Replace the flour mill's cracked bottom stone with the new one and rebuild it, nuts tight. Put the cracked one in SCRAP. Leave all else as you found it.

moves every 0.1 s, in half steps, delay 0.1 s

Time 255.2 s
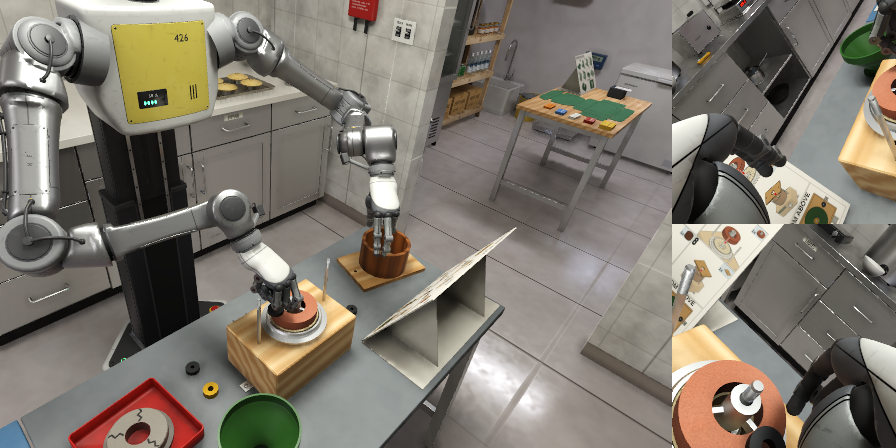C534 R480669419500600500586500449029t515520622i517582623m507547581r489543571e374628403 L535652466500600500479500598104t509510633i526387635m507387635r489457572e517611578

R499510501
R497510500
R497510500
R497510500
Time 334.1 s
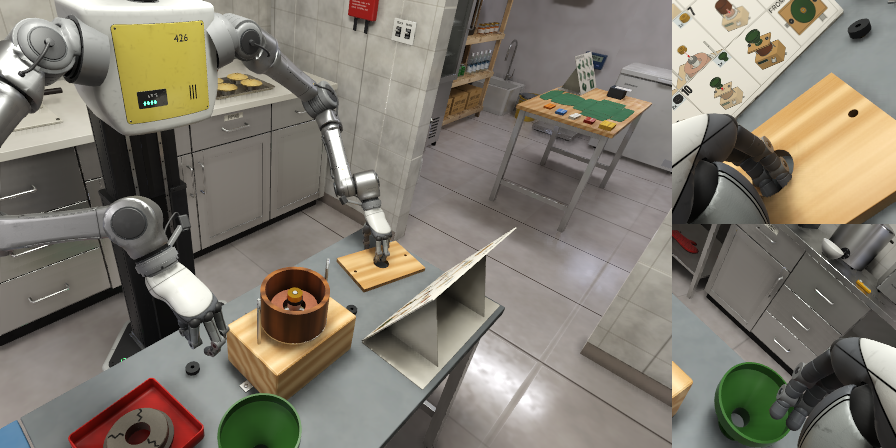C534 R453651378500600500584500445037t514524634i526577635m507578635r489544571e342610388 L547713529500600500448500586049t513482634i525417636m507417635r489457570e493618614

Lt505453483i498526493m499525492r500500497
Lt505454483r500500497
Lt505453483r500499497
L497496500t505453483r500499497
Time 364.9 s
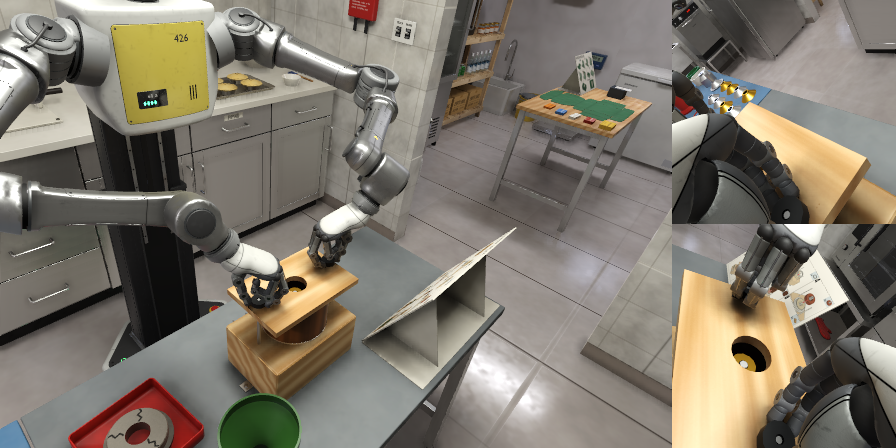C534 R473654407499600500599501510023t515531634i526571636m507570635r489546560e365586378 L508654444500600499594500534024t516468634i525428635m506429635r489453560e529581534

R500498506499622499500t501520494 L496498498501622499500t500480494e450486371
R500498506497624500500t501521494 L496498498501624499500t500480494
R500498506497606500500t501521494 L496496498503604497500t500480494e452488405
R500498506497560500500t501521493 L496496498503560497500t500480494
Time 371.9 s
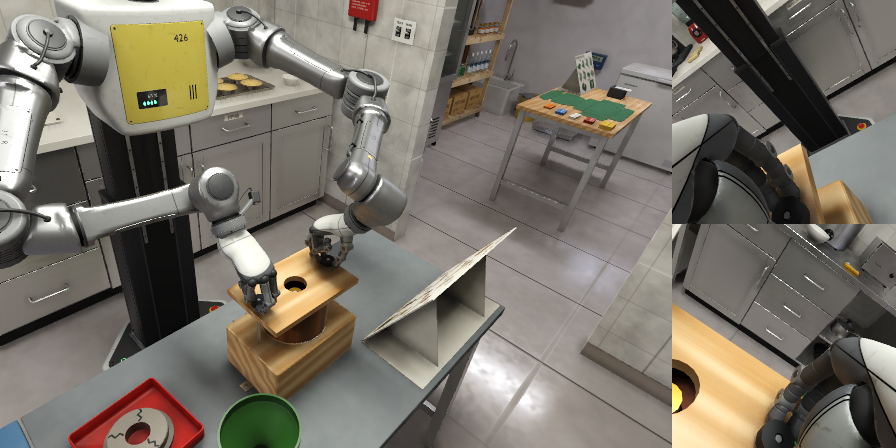C534 R473654407501600502563501422023t515531634i526571635m506570634r489546560e375609388 L508654443499600499580500440024t515469634i526429635m507429635r489454560e519578508

R500498506499506501500t500519494 L496496501501506499500t500481494
Rt500519494 Lt500481494
Rt500519494 Lt500481494
Rt500515496i498490497m500494498 Lt500486496i499507498m500507498
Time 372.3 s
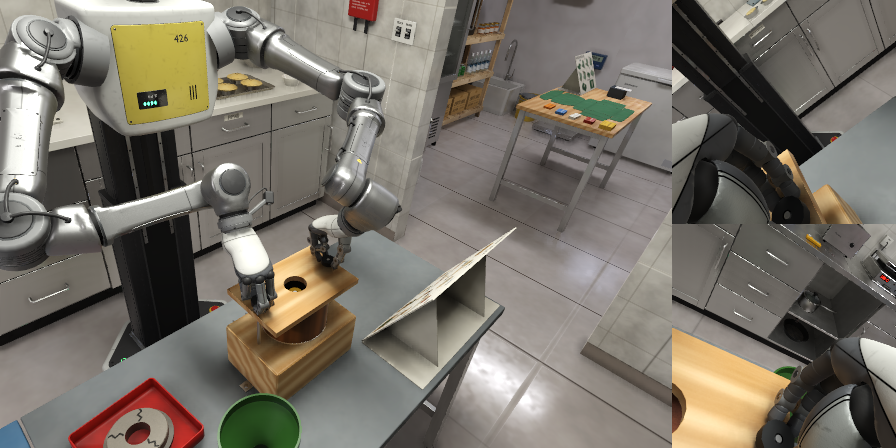C534 R473654407501600500553500415024t515531634i526571635m506570634r489546560e378610390 L508654443500600500572500430024t515469634i526429635m506429635r489454560e518578505

Rt500505499i499497499m500498499 Lt500495499i500503500m500503500
R500498506500496500500t500499500i500501500m500501500 L496498501500498500500t500501500i500499500m500499500
R500498506500492500500 L496498501500492500500
R500498503500482500500t500499500 L499498501500484500500i500499500
R500498503500456500500t500499500i500501500m500501500e471468475 L499498501500458500500t500501500i500499500m500499500
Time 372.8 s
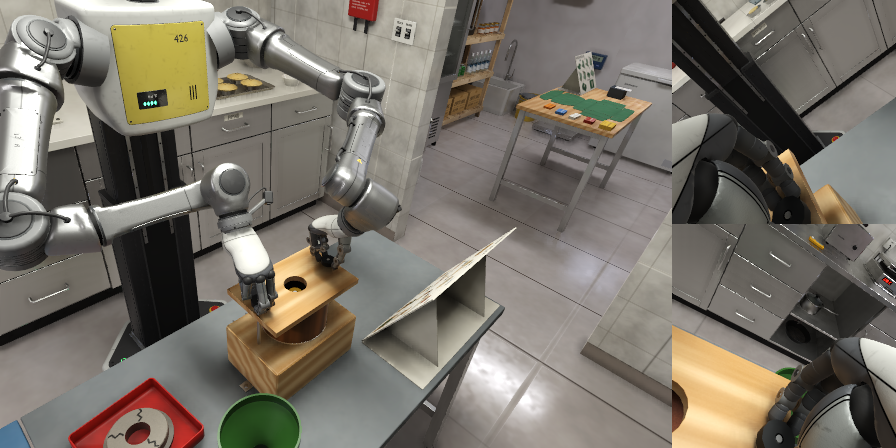C534 R473654407500600500555500416027t515530634i526573636m506572635r489546560e378610390 L508654443500600500574500432027t515471634i526427635m507427635r489454560e518578505

R500498503500428500500t500497500i500502500m500502500 L497498503500428500500t500502500i500498500m500497500e524502546
R497498503500404500500i500503500m500503500 L500498506497402500500t500503500i499498500m500498500
R496496501500388500500i500502500 L501498507497388500500t500501500e545498598
R496496501501382499500m500501500r500499502 L501498507499384501500t500501500i500501500r500500501
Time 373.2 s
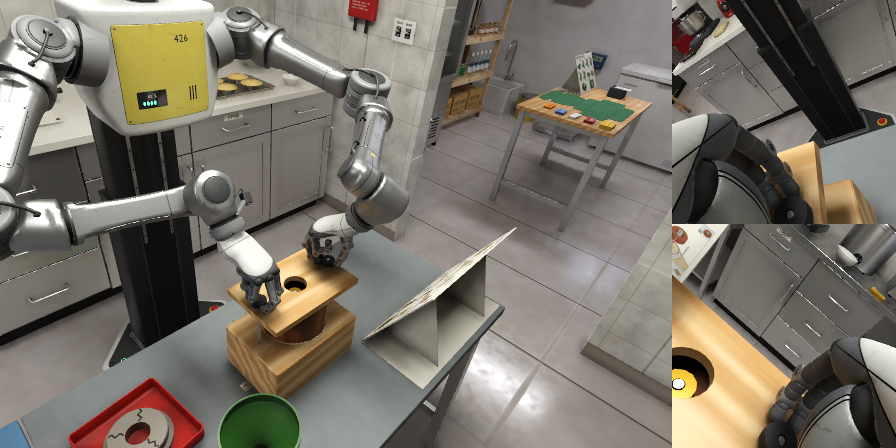C534 R473654407499600500587501450032t515527634i526575636m506574635r489546560e369601384 L507654443501600500596499473031t515472634i526425635m507425635r489454560e523578515

R497496500503386497500r500498505 L500496506497386503500t500501500i500501500r500502505
R500496497504400499500r500499506 L498498504497398503500i499500500r500501506e526488589
R502494496504416499500r500499504 L498498504496414501500t500501500i500499500r500501506
R500494494501424499500 L498500504497422500500r500501506
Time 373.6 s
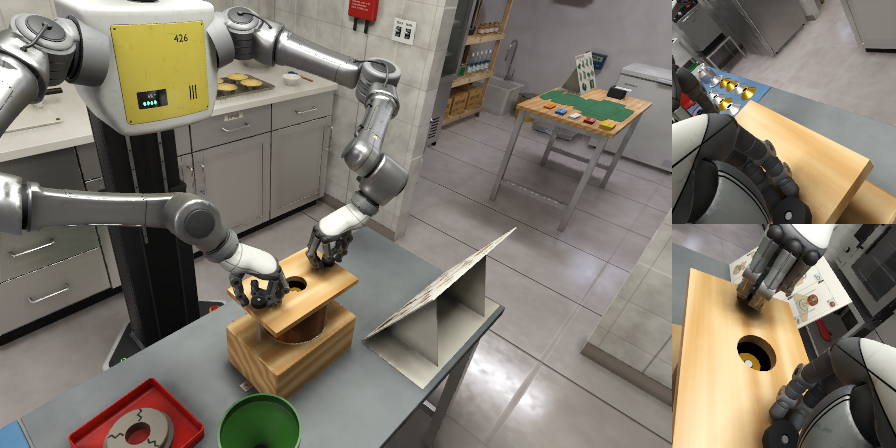C534 R472655408499600499596501528033t515527634i526576636m506576635r489544565e367580376 L508654443501600501587499550032t515473634i526426635m507425635r489455564e531576535

R500496497500426500500r500499503e551472504 L498500504497424500500m500499500
R500494500500424500500r500499503e546526511 L496498504496422501500r500501503e504512548
R498494504503420500500r500500503 L493498504496422501500
R498496504503410503500r500500502 L490498504497414500500
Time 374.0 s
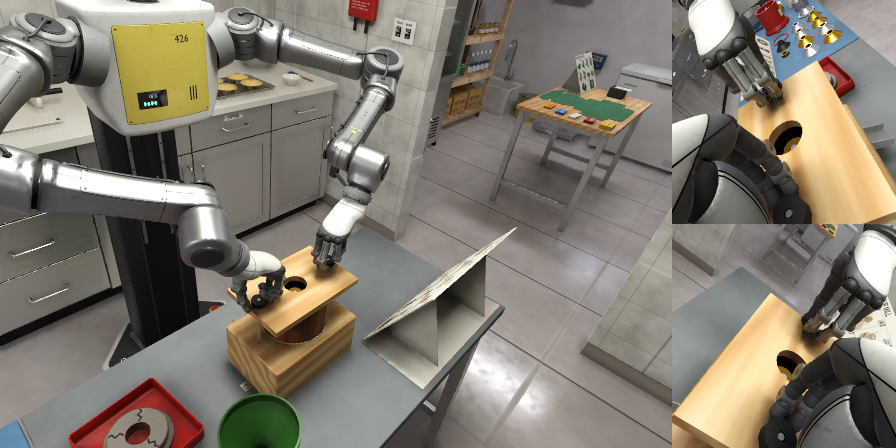C534 R473654406501600498567501574033t515526634i526576636m506575635r489543569e377572376 L508654444500600501546499589033t515474634i526425635m507424635r489457570e533573546

R501498504500398503500 L494500503499400499500
R501498504500390503500e613522545 L499500501497388500500
R501496504500384503500 L497498500496384498500
R501496504500380503500e623494560 L496498498497380497500
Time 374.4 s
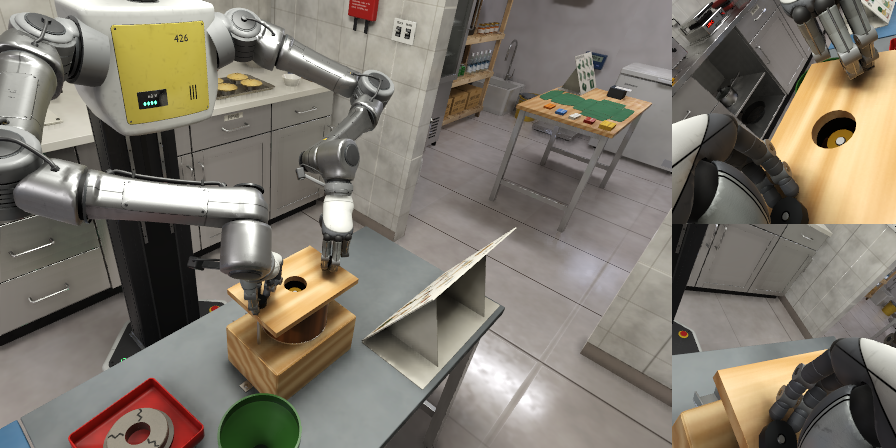C534 R473654406501600499503500600033t515526634i526576636m506575635r489543571e392578382 L507654444499600501478498598033t515474634i526425635m507424635r489457571e528593553

R498498504500378503500i500499500 L496498498500378497500
R499496501497404503500e586490551 L496496498502406496500
R497498503497452503500 L494498500502452496500
hold
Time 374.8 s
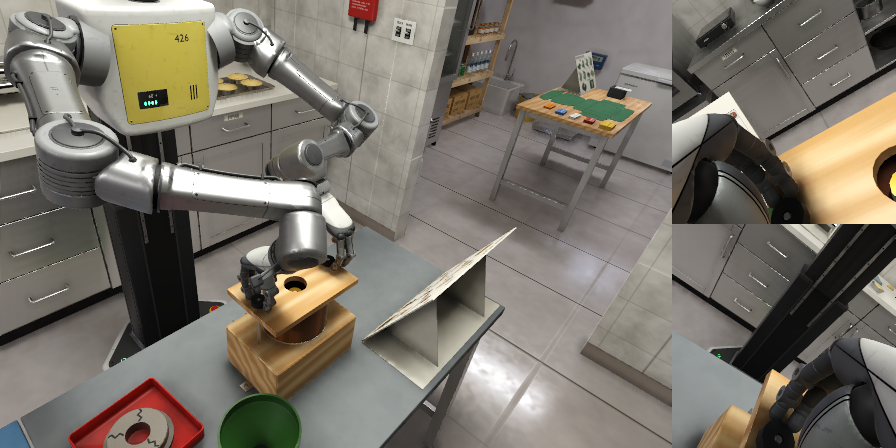C534 R474654407501600501430500571033t515526634i526576636m506576635r489543571e411577392 L507654444498600499415499553033t515474634i526425635m507424635r489457571e519610541

L497498503
hold
Rt500502501i500496500m501498501 Lt500497500i500503500m500503500
Rt501504501i500494500m501496501 Lt501496500i500504500m500505500
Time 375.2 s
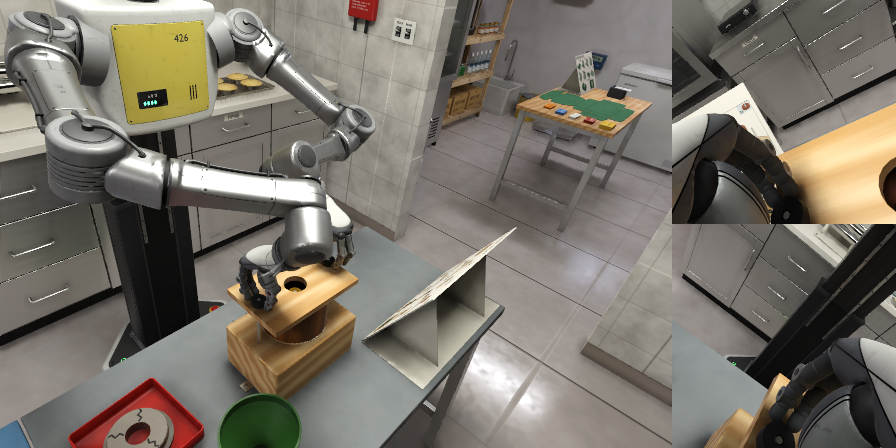C534 R474654407501600500426500567033t515526634i526575636m506576635r489543571e413576393 L507654444500600499412500547033t515474634i526425635m507424635r489457571e518611539

Rt501504500i500494500m500496500 Lt501496500i500504500m500505500
R497496500500502500500t501506500i499499500m500494500 L497498500500502500500t501497500i499500500m500505500
R497496500500504500500t500501500m500494500 L497498500500504500500i499502499m500502499
R497498500500506500500t500504499i499495499m500498499 L499498501500508500500t501490498i499506499m500505498r500499498
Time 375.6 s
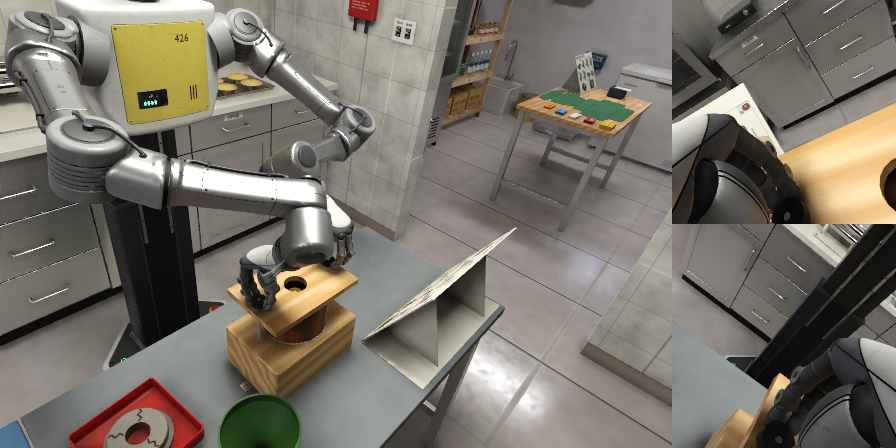C534 R474654407500600500426500568026t515529635i526572636m507572636r489543571e413576393 L507654444500600499412500548027t515471634i526427635m507428636r489457571e518611539

R497498500500522500500t501511497i499490498m500495497r500500498 L497498503500522500500t501486496i499508498m500507497r500500497
R497498500500546500500t502519494i499488497m499492496r500500497 L497498503500546500500t501486496r500500497e523470533
R496498501500574500500t502522493i498487496m499489496r500500497 L497498500500574500500t501485496i499509498m500508497r500500497
R496498501499602499500t502521493r500500497e426500457 L499498501500602500500t501483495m500509497r500500497e542430562
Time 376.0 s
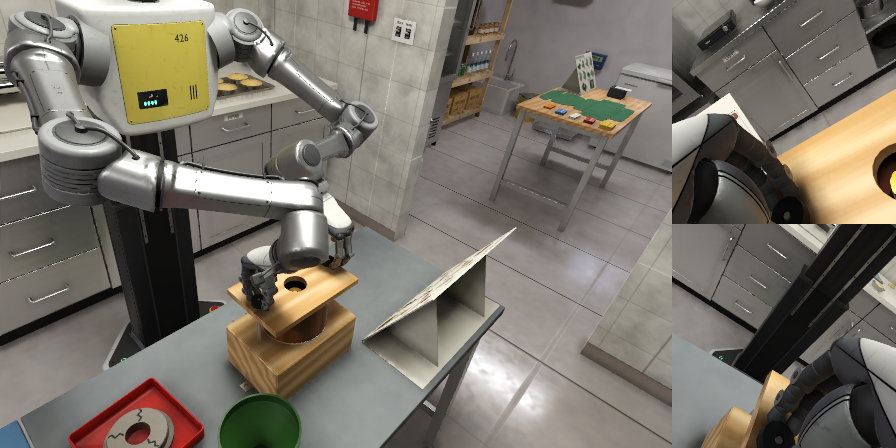C534 R473654407500600500439500579024t515531634i526571636m507571635r489543569e410577391 L507654444500600500422500562024t515469634i525428635m507429635r489457568e521608543

R496498501500618497500t502522493i498487496r500500497 L497498503500618500500t501480494i499510498m500510497r500500497
R494498500503624497500t502522493r500500497e393490450 L497498503499624501500t501479494r500499497
R494498500503614497500t502523493r500501497 L499498501497614503500t501480494m500510496r500499497
R494498500503596497500t502523493r500501497 L499498501498594504500t501480494r500499497
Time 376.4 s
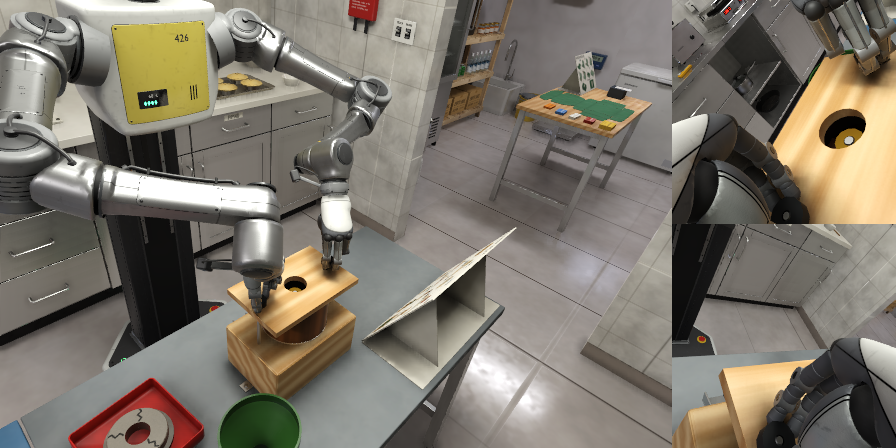C534 R473654407499600499514501599023t515530634i526570636m506570635r489543565e391575381 L507654444501600501491499600023t515469634i526429635m507429635r489456564e529591553

R494498500502582496500t502522493r500501497e443466480 L500498503500580503500t501480494
R494498500500578497500t502522493e465450486 L501498501499574501500t501480493r500499498
R494498500500574497500t501522493r500501498 L500498500500570500500t501480494e497478450
R496498504501568499500t501521493m500490496e461506493 L500498500500568500500t501480494i498510497r500498499e491528459
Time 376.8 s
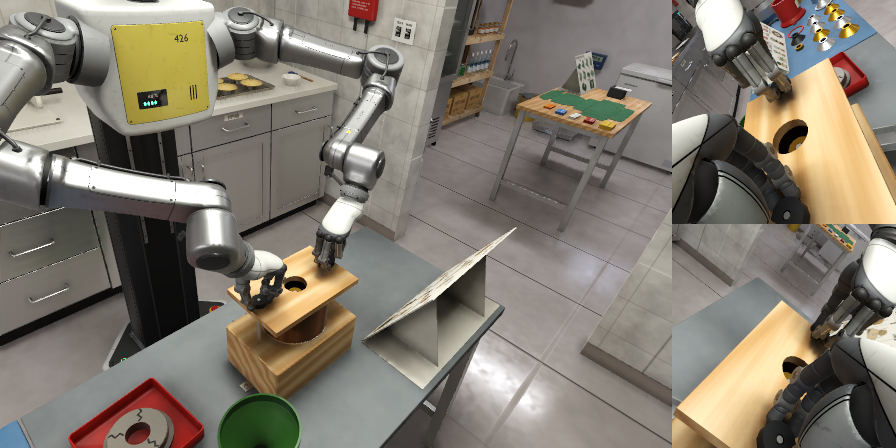C534 R473654407499600499570501571023t515531634i527570636m506570635r489545562e379567376 L508654444501600500551500586023t515469634i526429636m507429635r489455561e533570545

R496498507501566499500t501521493i497486496r499502499e443578498 L499498499501570501500t501481494
R496500507500578497500t501521493e435628509 L499498499503580500500t501481494
R494500505500596497500t501522493i498487496e450638522 L497498500501594499500t501481494
R496498504500610497500t501522493 L497498500501608499500t501481494
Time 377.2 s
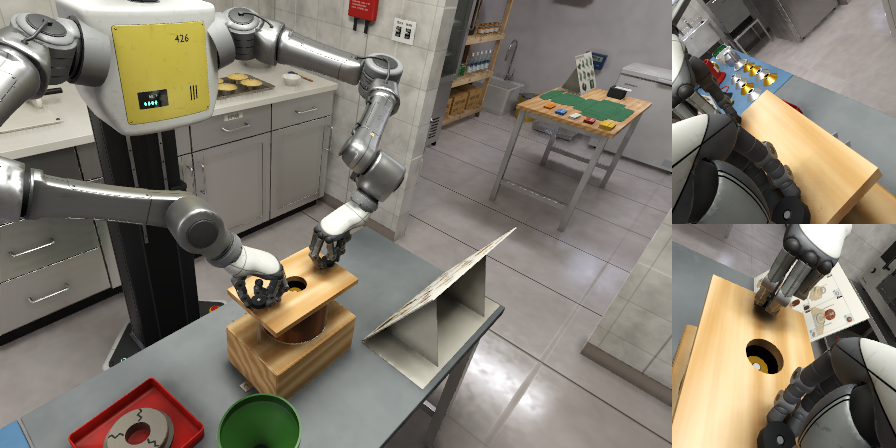C534 R473654407499600500596501528023t515531634i526570636m506570635r489547560e368578376 L508654444500600499587500549023t516468634i526429636m507429635r489453560e531575536

R497498506499618499500t501521493 L497498500503616500500t501481494
R498498507499622499500t501521493 L496498498503622500500t501481494e445504374
R500498506497624500500t501521493e580578551 L496498498503624497500t501481494e442490379
R498498507497602500500t501521493e582548541 L496498498502602496500t501481494
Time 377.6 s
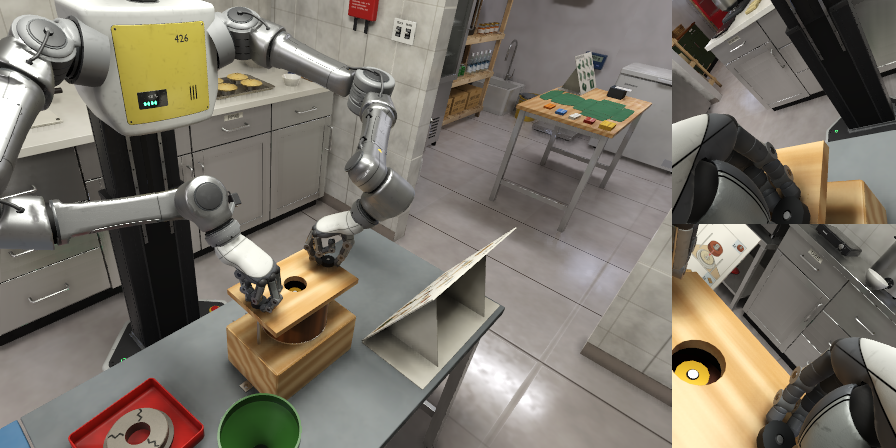C534 R473654407500600502585501448023t515531634i527570636m507570635r488547560e369602384 L508654443499600498595501470023t515469634i526429635m507429635r489453560e523578515

R500496506497554500500t501522493 L497498500503554497500t501481494
Rt501521493 Lt500481494
R498496504499502501500t501521493 Lt500481494
Rt501521493 Lt500481494
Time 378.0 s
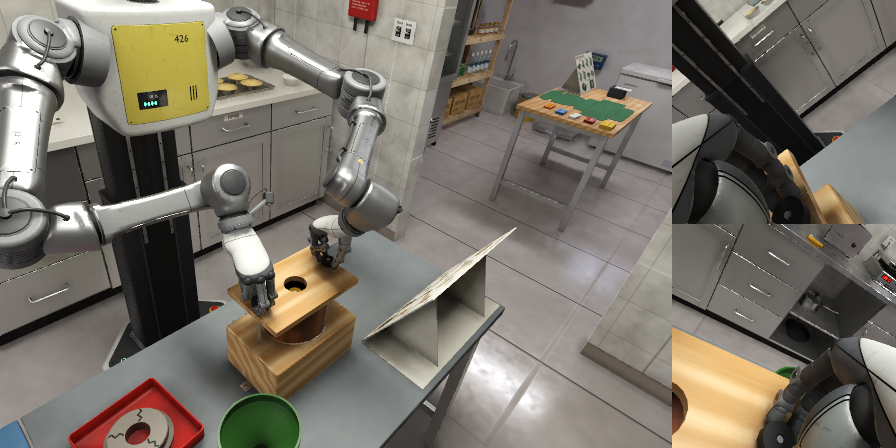C534 R473654407501600501553500415023t515531634i527570636m507570635r488547560e379608389 L508654443499600499572500430023t515468634i526429635m507429635r489453560e518577505

Rt501521493 Lt500481494
Rt501521493 L497498503500500500500t500481494
Rt501521493 Lt500481494
Rt501521493 Lt500481494
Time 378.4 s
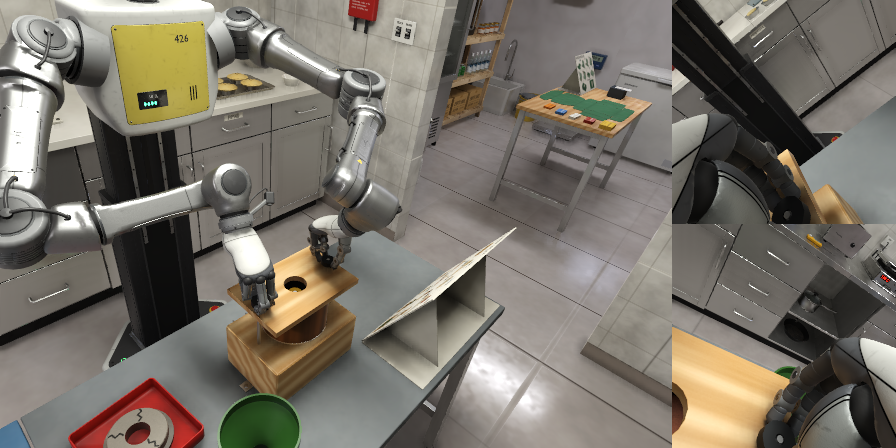C534 R473654407500600500553500415023t515531634i527570636m507570635r488547560e379608389 L508654443499600500572501430023t515469634i526429635m507429635r489453560e518577504

Rt501521493 Lt500481494
Rt500521493 L497498503500500500500t500481494
Rt500521493 Lt500481494
Rt500521493 Lt500481494m499510497
Rt500521493 Lt500481494
Rt500516495i498490497m500492497 Lt500485496i499508498m500507498
Rt500505499i499497499m500497499 Lt500495499i500503499m501502499
R498498504500498500500t500499500i500501500m500501500 L496498501500498497500t500501500i500499500m501500500
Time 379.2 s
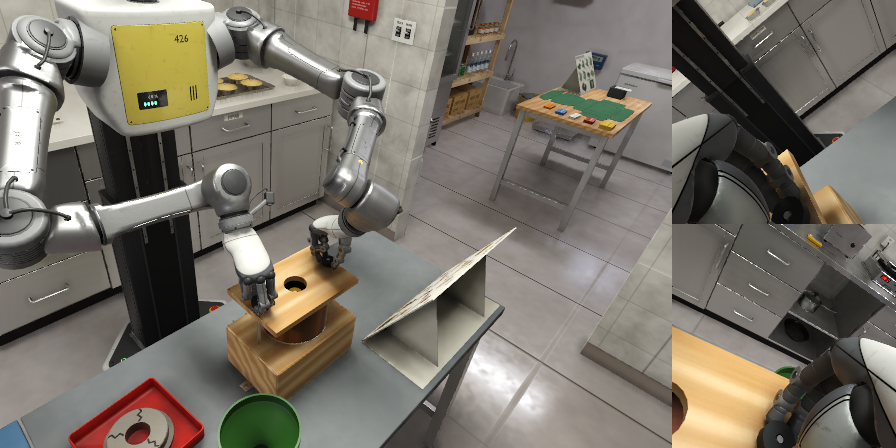C534 R473654407500600500553500415023t515531634i527571636m507570635r488547560e379608389 L508654443498600500572501430024t515469634i526429635m506429635r489453560e518577505

R498498504500492500500 L499498501500492497500m500499500
R498498504500482500500t500499500 L499498501499484499500i499499500
R500498503500456500500t500499500i500500499m500500499 L500498503500458500500t500501500i500499500m500499500
R500498503500428500500t500497500i500502500m500502500 L498498504500428500500t500503500i500497500m500497499e524504540
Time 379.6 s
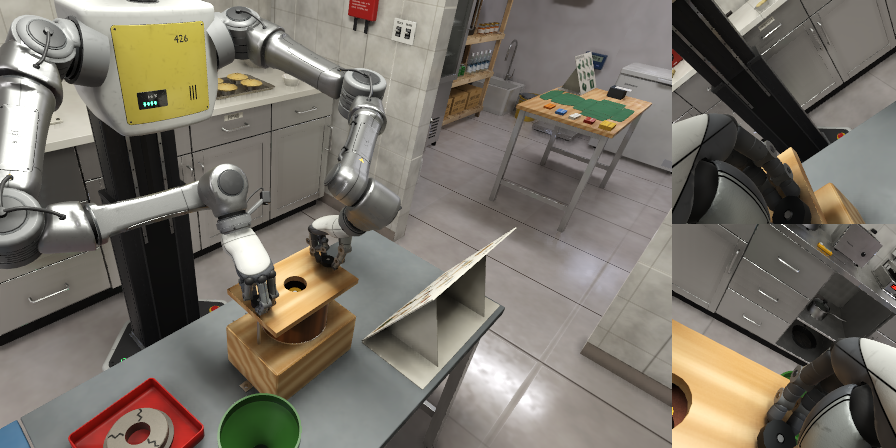C534 R473654407500600500561500421027t515529634i527573636m506573636r488547560e378607388 L507654443500600500578500437027t515471634i526427636m507427636r489453560e518577505

R499498501500404500500t499496500i500504500m500504500 L500498506500402500500
R496498501500388500500m500504500e446416457 L501498507499388501500e545498595
R497496500501382499500t500499500m500502500r500499503 L501498507499382501500t500501500r500502504
R497496500503386497500i499500500m500499500r500499505 L501498507499386501500r500503507
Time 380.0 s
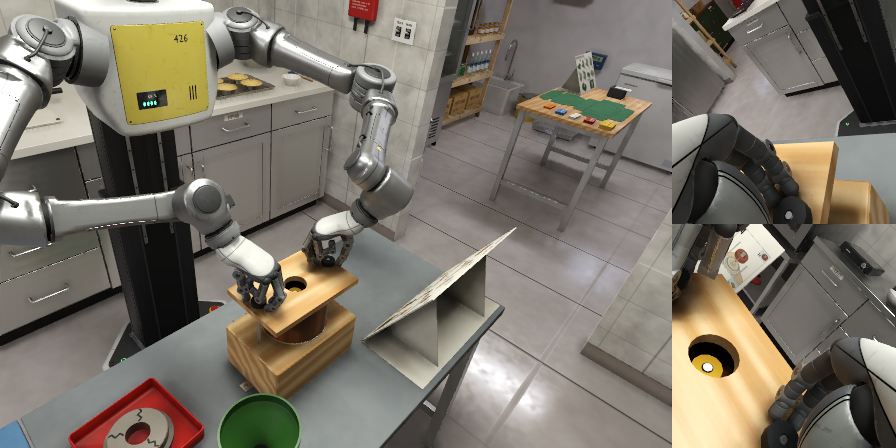C534 R473655408498600499598501481035t514526634i527576636m506577635r488547560e367595381 L508655443501600501600499504033t515473634i526424636m507424635r489453560e526577520

R500494497503402497500m500499500r500499506 L500496506496400501500r500503507e527480587
R500494494504420499500r501499506 L500498506496418501500m500500501r500501506
R499496493503430500500r501499505 L500498503496426501500r500500504e513458540
R499496496500432500500r500498504e555466506 L500500503497428500500t500501500r500500503
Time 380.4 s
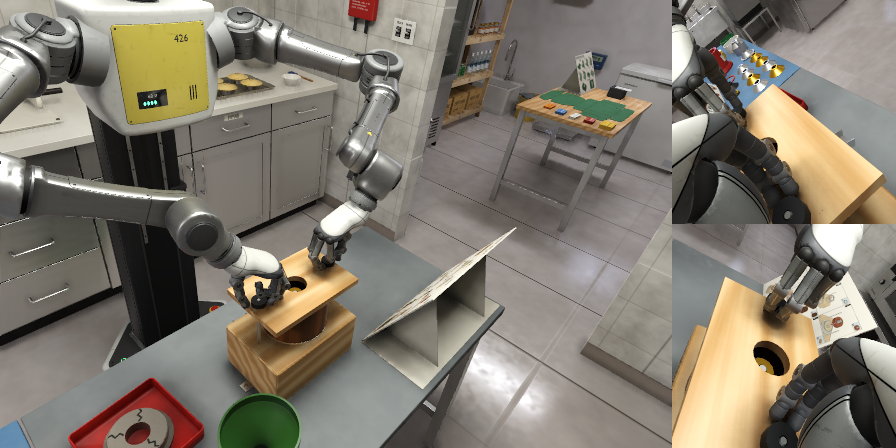C534 R473655407500600499588500547034t515526634i526576636m506576635r489545568e371572376 L508655444500600501575499566033t515474634i526424636m507424635r489456569e532572538

R500494500500430500500 L496496504497430500500e506488533
R498496504501430501500 L490496504499432501500e501558557
R500496506501426501500r500500501 L491500505499428501500e489618565
R501498504501412501500 L498500504497412500500e477634554
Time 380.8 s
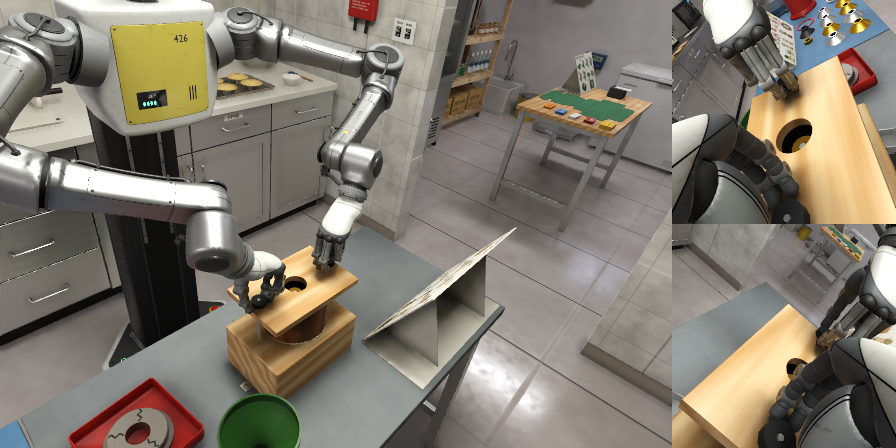C534 R473654406501600499555500583034t515526634i526576636m506576635r489543571e379570377 L507654444500600502534499594034t514474634i526424636m507424636r489456571e533571546

R501498504500398503500 L500500503497396497500
R500498503500388503500 L499498501497386497500
R500498503500382503500e620514557 L499498499497382497500
R500498503498380504500 L497498497499380496500
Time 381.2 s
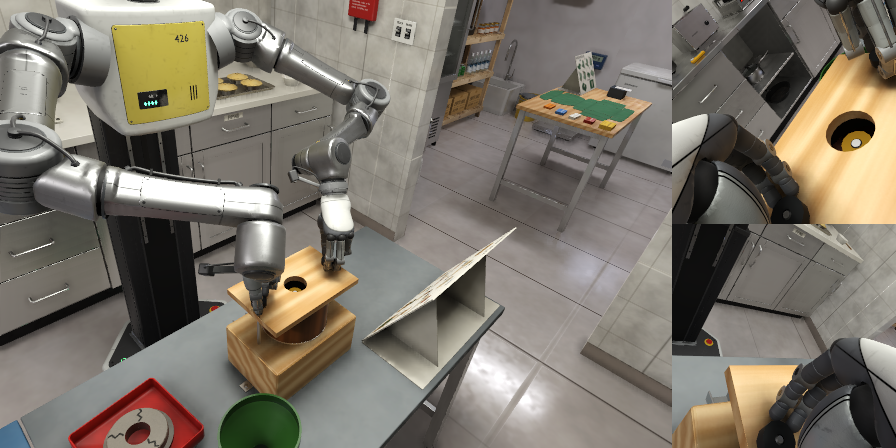C534 R473654407502600500484500599034t515526634i526576636m506576635r489543571e395576383 L507654444498600500460499592034t514474634i526424636m507424636r489456571e527596553

R500496503497384503500 L496498498500384497500e456562409
R497496503498422504500 L494498503500422497500
R496496501498468504500 L496496501502468496500
R496498501497494503500
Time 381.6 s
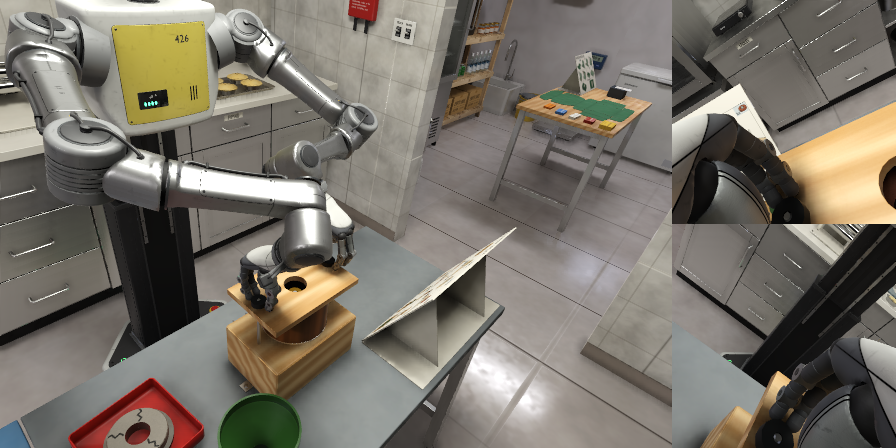C534 R474654407501600501426500568034t515526634i526576636m506576635r489543571e412576393 L507654444499600499412499548034t514474634i526424636m507424636r489456571e519610540

hold
Rt500501500i500497500m500498500 Li499502500m500502500
Rt501505500i500494500m500495500 Lt501496501i499506500m500506500
Ri500493500m500495500
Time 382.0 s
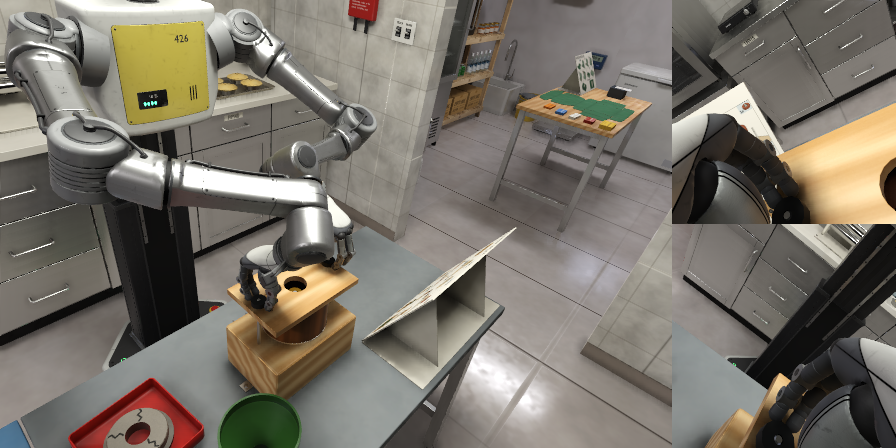C534 R474654407500600500426500567032t515527634i526574636m506575635r489543571e413576393 L507654444500600500412500547033t514474634i526425636m507425636r489456571e519610539

R496500501500502500500t501504500i500496500m500495500 L499498501500502500500t501495500i500506500m500501500
Rt500504499i499495499m500498499 Lt501494500i500501500m500500499
R497498500500506500500t501517495i498489497m500492497r500500498 L496500501500506500500t501488497i499507498m500508497r500500499
R499498501500512500500t503530489i497484494m500487494r500500497 L497500500500510500500t502478493i498512496m499514495r500500497
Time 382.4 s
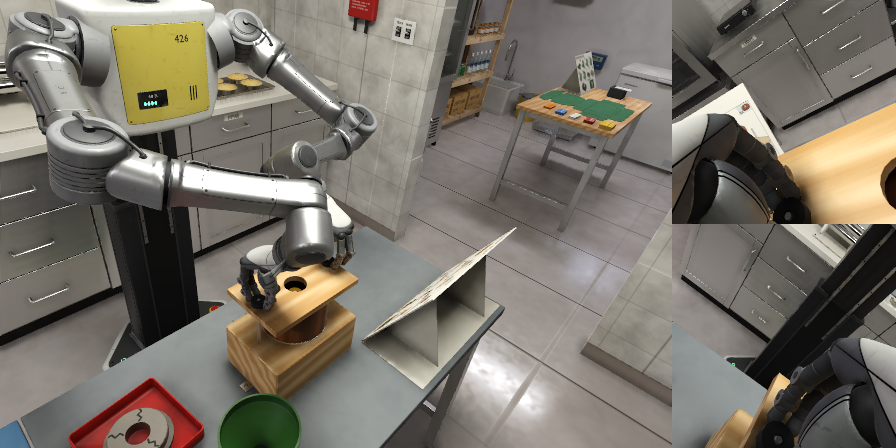C534 R474654407500600500427500568026t515529634i526571636m506571635r489543571e413577393 L507654444500600500412500548027t515470635i526428636m507427636r489456571e519610539

R499498501500532500500t504534486i497481493m500484493r500500497 L499498501500532500500t502475491i498515495m499515494e518476522
R496498501500554500500t504534486i497480493m499484493r500500497 L499498501500556500500t502475491m499514495r500500497
R496498501500580497500t503533487r500500497e449502466 L497498503500580500500t502473491i498515496m500514495r500500497
R496498501500596497500t503533487r500500497 L497498503500596500500t503470489i498516495m500515494r500500497
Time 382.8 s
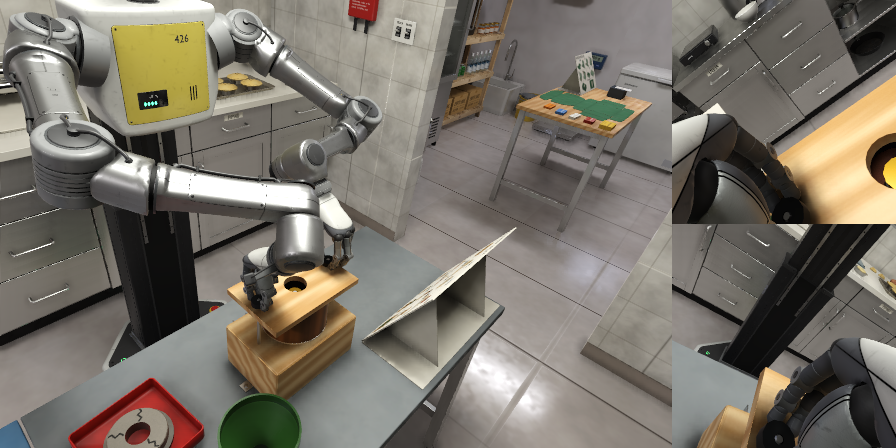C534 R474654407499600500449500586023t515531634i526570636m506570635r489544567e409577391 L507655444500600500430500571023t515469634i525430635m506430635r489456568e522606544

R496498501501604499500t503533487r500501497e414494455 L497498503499606501500t503467487i498518494m500517493r500500497e537420548
R496498501501606499500t503534486r500501497 L497498503499606501500t504465486m500518493r500499497
R496498501501602499500t503534486m500486494r500501497 L498498504499600501500t503466486r500499497
R494498500502594496500t503534486r500501497e420478471 L497500503500594503500t503466486r500499497
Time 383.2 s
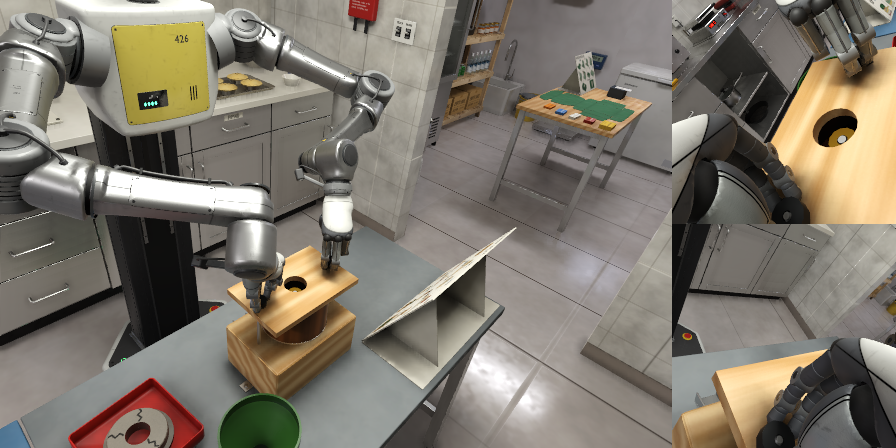C534 R473654407499600499521501598022t515531634i526570636m506569635r489545563e392575381 L507655444501600501497499600023t515469634i527430635m507429635r489456563e529590553

R496498501500586497500t503534486 L499500501500586503500t503466486i496518494r500499498
R496498501500578497500t503534486r500501498e465454486 L501498501500576503500t503466486
R496500501500572497500t503534486r500501499 L501498501500568500500t503466486r500499499e497472450
R496500504500568497500t503533486e463500493 L501498501500568500500t503466486e491530462
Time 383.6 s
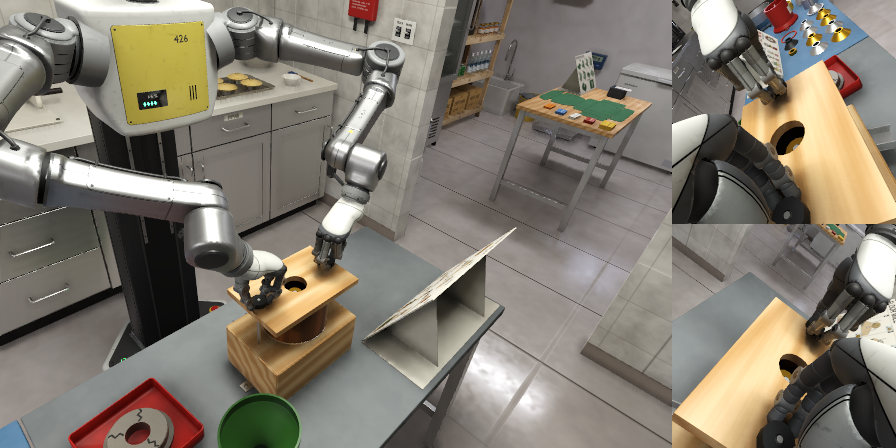C534 R473654407499600499573501568022t515531634i526570636m506569635r489546560e379568376 L508654444500600500554500584023t515469634i526430636m508429636r489455561e533569545

R496498507501568499500t503533487e442572497 L499498501501570501500t503466486m498518492
R496500507501570499500t503533487e436612505 L499498501501572501500t503466486i497519493
R494500505500576497500t503534487e451618515 L497498500501578499500t503466486
R497500506499590499500t503534487e474614525 L497498500501590499500t503466486
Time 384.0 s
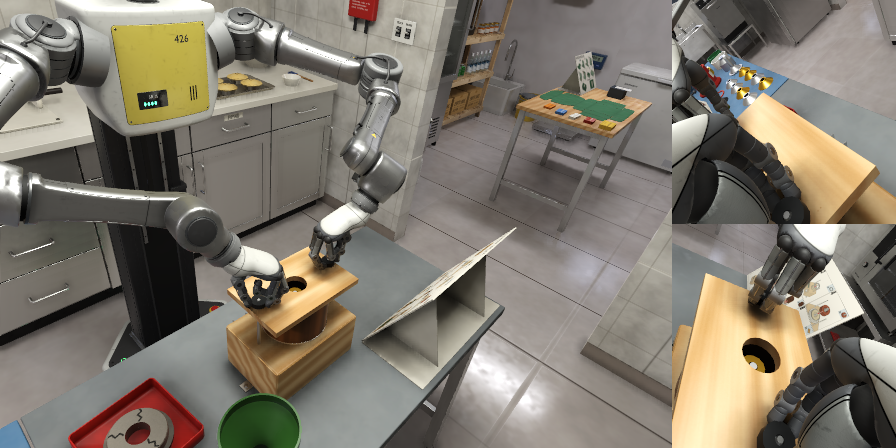C534 R473654407499600501597501524022t515531634i526570636m506570635r489546560e369577376 L508655444500600499588501547022t515468634i526430636m506430635r489454560e531574537

R497498506499594499500t503533486 L500498500501592499500t503466486
R497498506497580497500t503533486 L500498500501578499500t503466486
R500498506497562497500t502533486 L499498501501564499500t503466486
R500498506499556499500t502533486 L497498500503556497500t503466486e470502433
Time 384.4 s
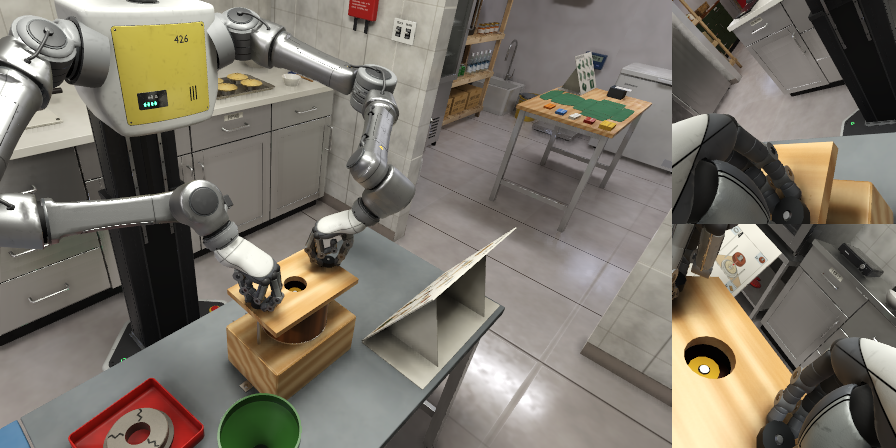C534 R473654407500600501594500465022t515532634i526570636m506570635r489546560e366596381 L508655444499600499599501489022t515469634i526430635m506430635r489454560e526578522

R500498506499556501500t502533486 L497498500503556497500t503466486m500517493
R500498506499556501500t502533486e546530523 L497498500501556499500t503466486e469492438
R500498506499554501500t502533486 L497498500501556499500t503466486
R500498506499554501500t502533486e552518520 L497498500500556497500t503466486
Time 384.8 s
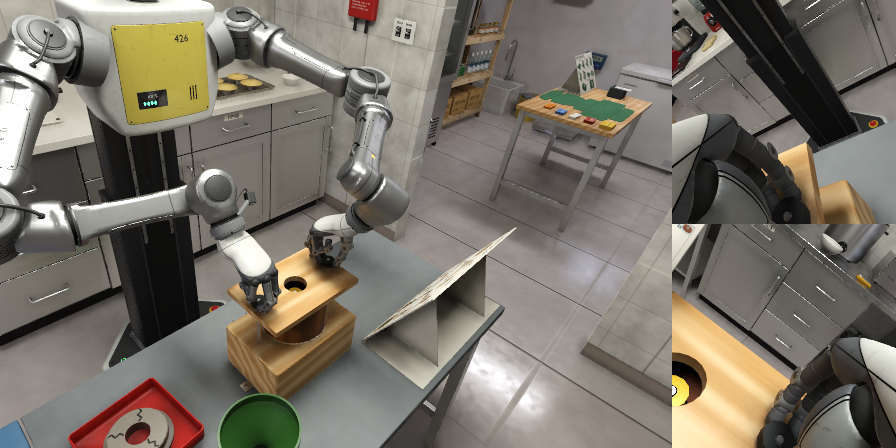C534 R473654407501600501573500431022t515532634i526570636m506570635r489546560e372605386 L508655443499600499587501451023t515469634i526430635m506430635r489454560e521577511

R500498506499546501500t502533486 L497498500500546497500t503465486
R500498506499526501500t502533487 Lt503466486
Rt502533487 L499498501501508499500t503466486
Rt502533486 Lt503466486
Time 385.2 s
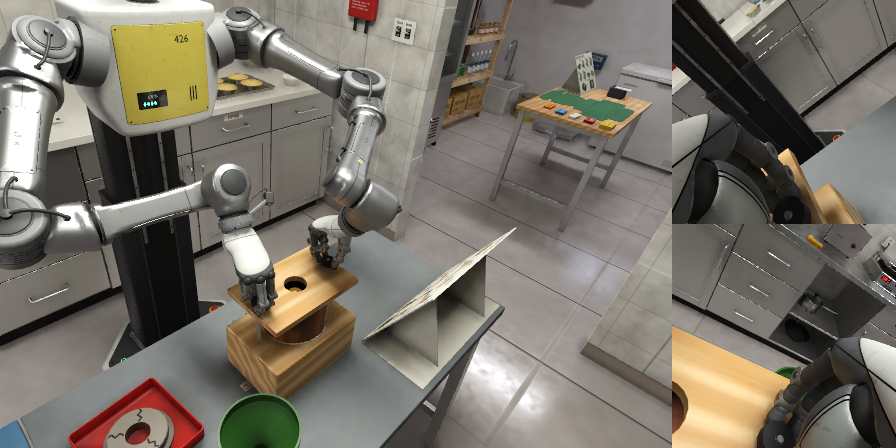C534 R473654407500600500553500415022t516532634i526570636m506570635r489546560e379608389 L508655443499600499572500431023t515469634i526430635m506430635r489454560e518577505

Rt502533486 Lt503466486
Rt500519494i498489497m500491497 L499498501500500497500t501480494i498511497m500509497
R500498503500498500500t500502500i500499500m500499500 Lt500498500i500501500m500501500
R500498503500496500500t500499500i500501500m500501500 L499498501500496497500t500501500i500499500m500499500
R498498504500492500500 L499498501501490499500
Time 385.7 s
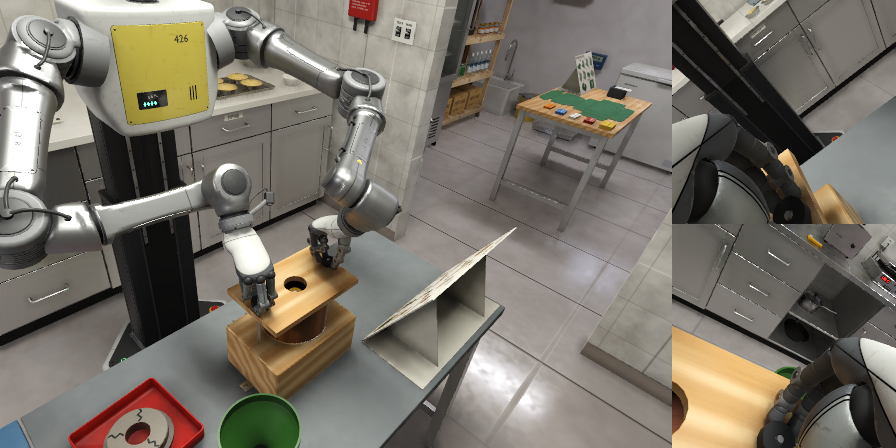C534 R473654407500600500553500415024t515531634i526571636m506571635r489546560e379608389 L507654443499600500572500431024t515470634i526429636m506429636r489454560e518577504

R498498504500474500500t500500499i500501500e483480485 L500500503500474500500t500500499m500500499e504500507
R499498501500444500500m500500499 L500500503500446500500t500500499i500499500m500499500
R499498501500420500500t499496500i500504500m500504500 L500498506499420499500t499504500i500496500m500496500
R497498503500404500500t499495500i499504499m501505500r500498505e443436460 L500496506500402500500i499495499m500495500r500502505e536500576
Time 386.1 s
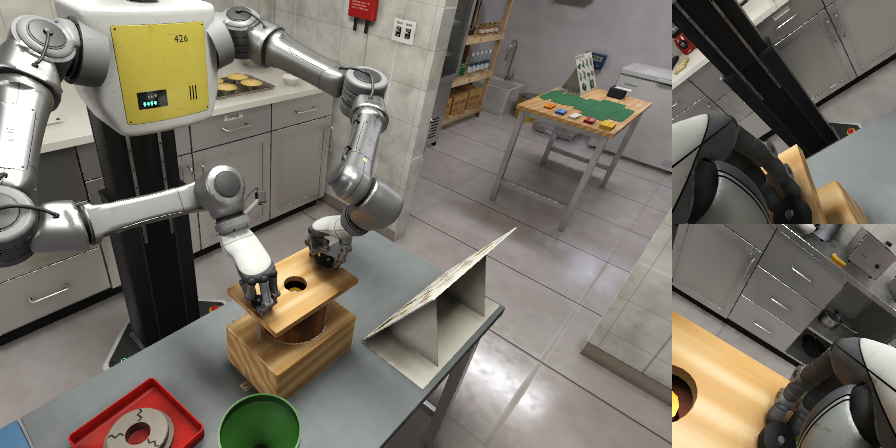C534 R473654407500600500570500428028t515529634i526573636m506572635r489546560e375604386 L508655443500600500585500447027t515471634i527427636m506428635r489454560e520576508

R497496503501394499500t499496500r500497507 L503496506499396501500i499497500m500497500r500501506
R497496500501392499500t500499500i499500499m501501500r500497507 L503498506499392501500t500501500i499500500r500501507e538490596
R499496499501398499500i500499500m500499500r500499506 L500498506499398501500r500501506
R500496497503412497500 L498496504497410503500
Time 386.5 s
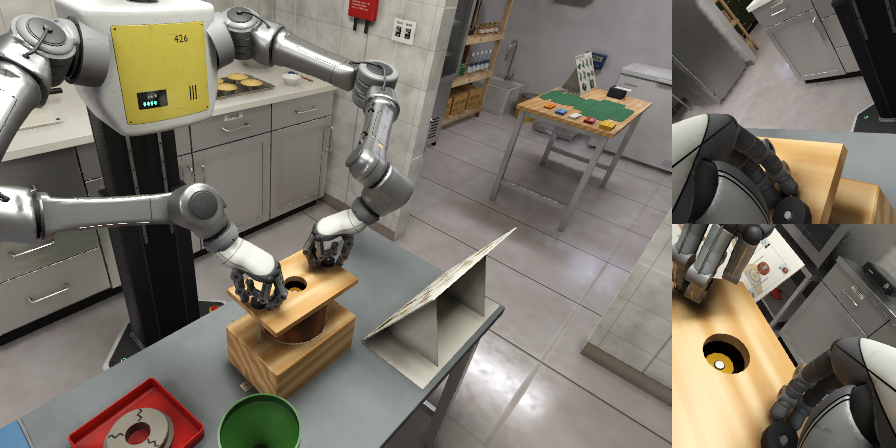C534 R473655408499600499600501494036t514525634i525576635m507577635r489543567e366589378 L508655443501600501598499517035t514475634i526423636m506424636r489455566e528575526

R500496497504422499500 L498498504497422500500r500501503e517476559
R499496496503430500500r500501501 L500498503497428500500e513460543
R502494496500434500500e554456505 L500496503497432500500e509448527
R501494501500436500500r500500501e532526508 L498498504497434500500e505468526
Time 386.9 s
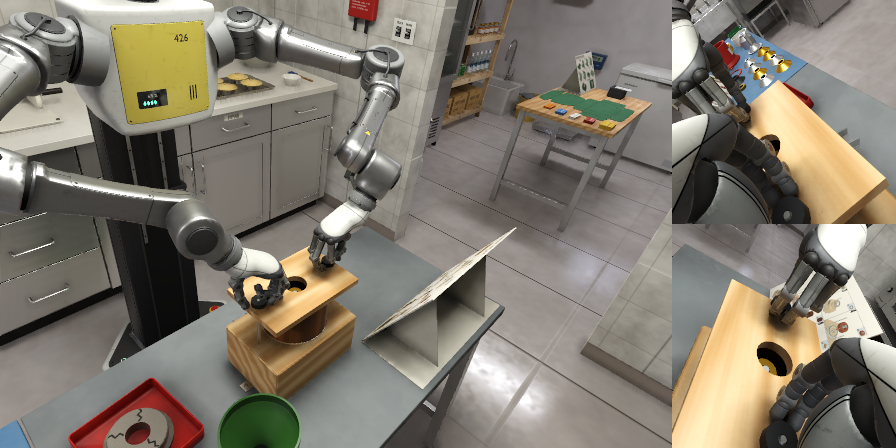C534 R473655407500600500586500551034t514525634i526576635m507576635r489543571e373568375 L508655444500600501572499570035t514475634i525424635m506424636r489457571e532568538

R498496504501432501500e531562512 L491498503497434500500e501532545
R497498503501424501500 L487498504497428500500e495610568
R498498504501420501500 L494498503497422500500e485632563
R501496507501438501500 L503498503496436498500
